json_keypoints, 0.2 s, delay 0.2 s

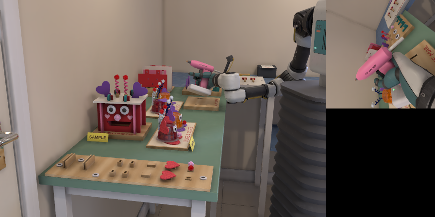R 388 -523 145, 88 -46 11, -40 -84 -37, 0, tips 14 21 124, 19 34 101, 6 36 103, -8 23 73, -17 28 87. Base. Camera 774 1088 434, -14 -95 -27, -99 15 0
{"arm": {"points": [282.4, -467.7, 131.8, 391.9, -514.8, 148.8, 384.0, -531.7, 141.5], "thumb": [14.2, 21.0, 124.4], "index": [19.4, 33.6, 100.6], "middle": [5.5, 35.6, 103.2], "ring": [-7.8, 22.8, 73.2], "little": [-16.8, 27.7, 87.3]}, "base": [0.0, 0.0, 0.000]}

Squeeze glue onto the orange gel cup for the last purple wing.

{"arm": {"points": [244.8, -494.2, 104.6, 358.2, -534.4, 97.9, 350.1, -552.6, 99.5], "thumb": [14.0, 22.1, 124.4], "index": [19.4, 33.2, 101.4], "middle": [5.5, 36.3, 102.8], "ring": [-7.8, 23.1, 69.1], "little": [-9.7, 26.9, 82.3]}, "base": [0.0, 0.1, 0.000]}
